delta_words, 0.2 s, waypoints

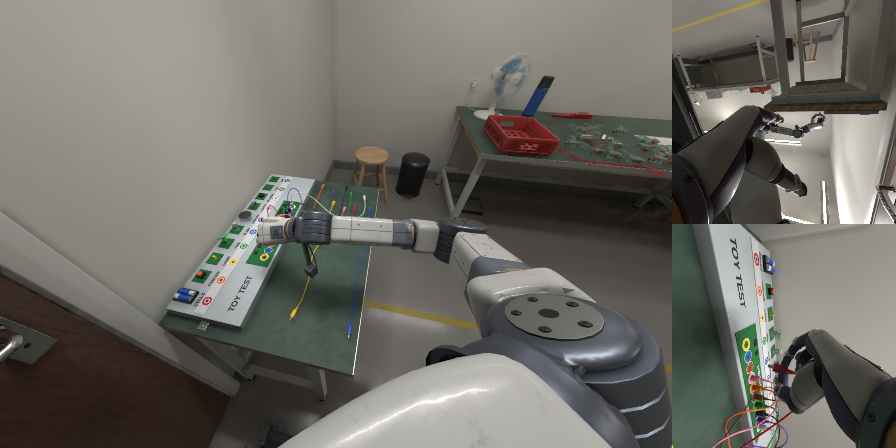R -188 503 461, -22 69 69, -97 -9 -22, 1, tips 18 35 106, 20 56 108, 7 45 63, -10 42 56, -22 42 51. L -262 699 -183, -17 -70 69, -62 -47 -63, 96, tips 15 12 123, 21 -106 124, 4 -106 125, -13 -107 122, -28 -104 102. Base. Head -30 44. Camera 1375, 0 70 71, 100 0 0

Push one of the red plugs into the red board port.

R left 31 down 24 away 43 tipaway 15 ccw 3 tipleft 2 close 1t501508496i501492495m500500500r500500500l500500500 L right 0 B500500500 E501500
